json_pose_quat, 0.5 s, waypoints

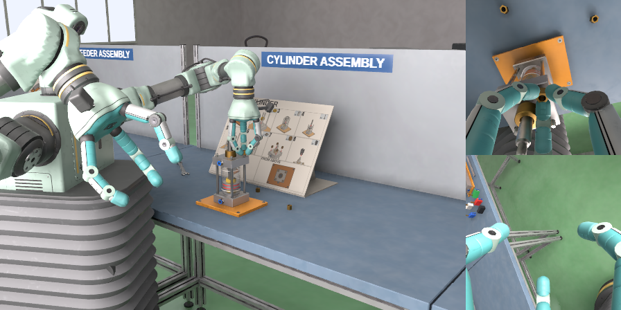R 444 -480 308, 66 -11 -75, -74 13 -66, 86, tips 0 -51 147, 45 25 147, -45 25 147. L 442 268 166, 0 0 -100, 96 -28 0, 8, tips 0 11 146, 11 -7 146, -10 -6 146. Base. Camera 695 -1114 504, -20 95 -24, 98 20 -2
{"right": {"position": [0.444, -0.480, 0.308], "rotation": [0.229, -0.602, 0.715, -0.272], "gripper": 0.086, "thumb": [0.000, -0.051, 0.147], "index": [0.045, 0.025, 0.147], "middle": [-0.045, 0.025, 0.147]}, "left": {"position": [0.442, 0.268, 0.166], "rotation": [0.003, 0.801, 0.599, 0.000], "gripper": 0.008, "thumb": [0.000, 0.011, 0.146], "index": [0.011, -0.007, 0.146], "middle": [-0.010, -0.006, 0.146]}, "base": [0.000, 0.000, 0.000]}

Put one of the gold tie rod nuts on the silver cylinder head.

{"right": {"position": [0.445, -0.480, 0.307]}, "left": {"position": [0.442, 0.268, 0.165], "rotation": [0.002, 0.801, 0.599, -0.001], "gripper": 0.017, "thumb": [0.000, 0.015, 0.146], "index": [0.014, -0.009, 0.146], "middle": [-0.014, -0.008, 0.146]}}
